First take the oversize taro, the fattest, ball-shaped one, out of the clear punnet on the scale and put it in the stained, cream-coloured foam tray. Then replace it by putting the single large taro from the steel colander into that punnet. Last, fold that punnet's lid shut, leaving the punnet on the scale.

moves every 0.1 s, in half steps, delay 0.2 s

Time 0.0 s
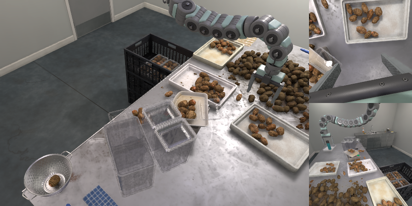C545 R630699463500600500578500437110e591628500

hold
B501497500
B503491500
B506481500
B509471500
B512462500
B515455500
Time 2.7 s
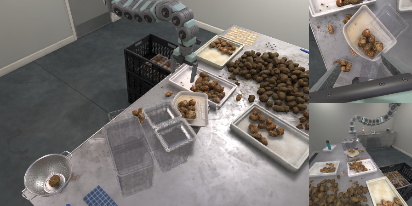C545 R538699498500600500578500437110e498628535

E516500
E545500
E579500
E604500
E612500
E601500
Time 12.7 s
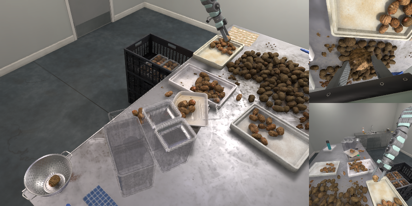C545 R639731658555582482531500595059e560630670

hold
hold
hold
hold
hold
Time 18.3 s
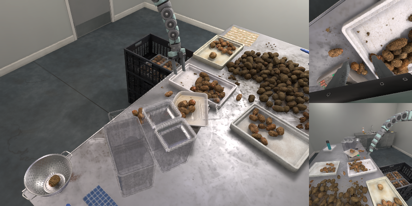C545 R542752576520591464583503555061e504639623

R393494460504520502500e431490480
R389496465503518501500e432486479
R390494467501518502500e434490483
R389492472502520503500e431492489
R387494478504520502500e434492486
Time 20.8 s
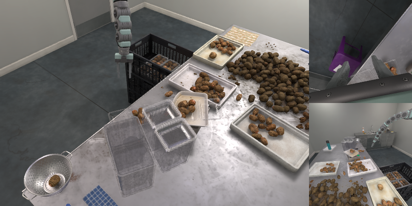C545 R452747554498594466600504505061e448632611

B529517487
B533519485
B537521483
B541524481
B545526479
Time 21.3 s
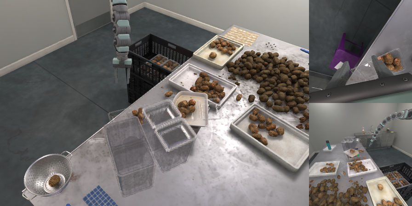C545 R450747539496594466600504500061e449632597

B549528477
B552529476
B555531475
B557533474
B559534473
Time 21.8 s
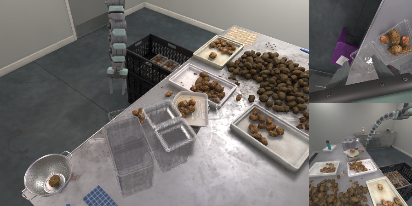C545 R445747513493594466600504492061e448632572

B561534472
B562535471
B563536471
B564536471
B565536471
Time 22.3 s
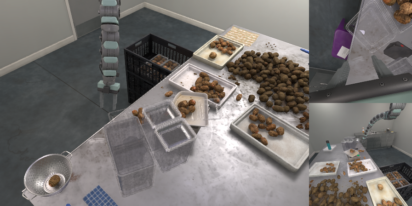C545 R435747482490594467598504481061e444632541

B564536471
B563536471
B563535471
B562535472
B559534473
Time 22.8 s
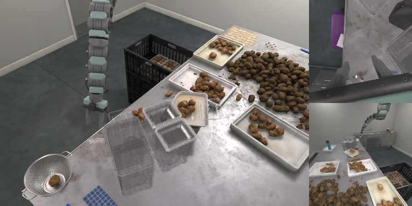C545 R422747453486594469596504472061e437632507

B557532474
B554531475
B552529476
B548528478
B545526479
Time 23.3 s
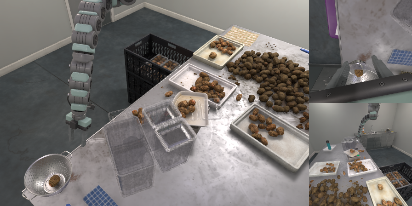C545 R405747422483594470592504461061e427632477

B541524481
B537521483
B533519485
B529517487
B524514489
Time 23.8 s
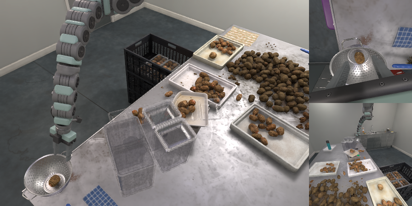C545 R392747403481594472589504455061e417632456

B519511491
B514508493
B510506495
hold
hold
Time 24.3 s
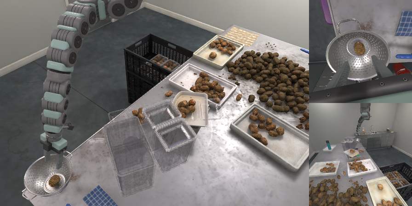C545 R385747395480594472587504452061e411632445

hold
hold
hold
R499512497
R497528496499500502500e496534503
R496552491496500503500e494562512
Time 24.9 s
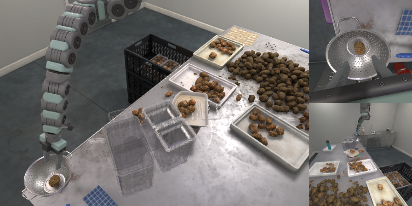C545 R385747394480594472587504451061e411632444

R489570490495500504500e495588515
R489580486494500504500
R489578486495500504500
R487562486495500504500
R488544487
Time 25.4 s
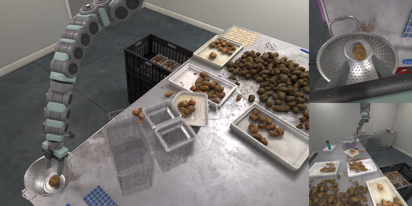C545 R384761392479593471587505451061e410649446

R488534489
R489530486
R494530490
R492522489
R493512492
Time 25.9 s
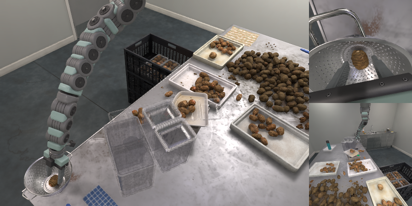C545 R381774390477593469587505451061e415666448

hold
hold
R501500498499500502460
R501500498499500502460
R500500500500500500460
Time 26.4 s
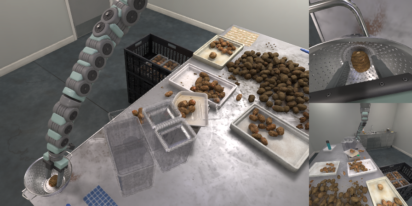C545 R380777388477592469587505451061e419672447

R501498498500500500460
R500498500500500500460
R500500500500500500490
R498500499500500500490
R498500499500500500490
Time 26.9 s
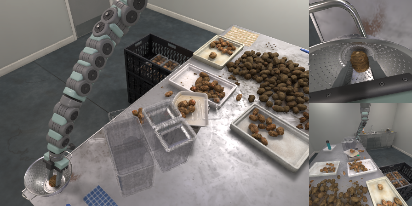C545 R380776388476592469587506451042e419672447

hold
hold
hold
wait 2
R502490501
R502476501e489484517
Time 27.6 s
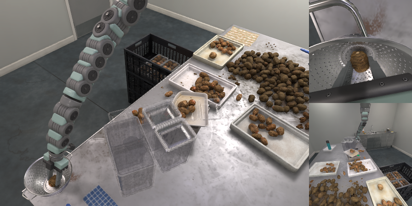C545 R380777388476592469587506451042e419672447

R498458499
R497446496501498498500
R493426492504496497500
R491410491506494496500
R489398490508494497500
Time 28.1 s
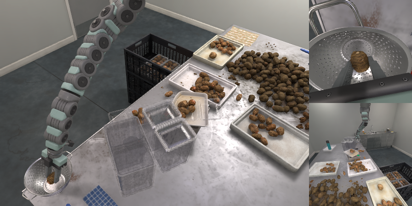C545 R380768388477592469587506452042e417667450

R493394492509492496500
R492390489509492496500
R492390489509492496500
R496390487509492496500
R493388487509492496500
